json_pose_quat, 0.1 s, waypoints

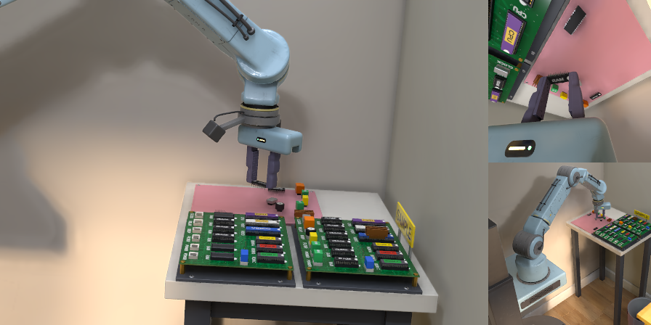R 671 164 64, 0 1 -100, -78 63 1, 30. Camera 630 -1143 416, 2 97 -24, 100 0 6
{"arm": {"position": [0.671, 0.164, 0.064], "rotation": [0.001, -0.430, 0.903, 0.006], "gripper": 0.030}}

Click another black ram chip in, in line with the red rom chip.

{"arm": {"position": [0.665, 0.116, 0.069], "rotation": [-0.001, -0.139, 0.990, 0.004], "gripper": 0.000}}
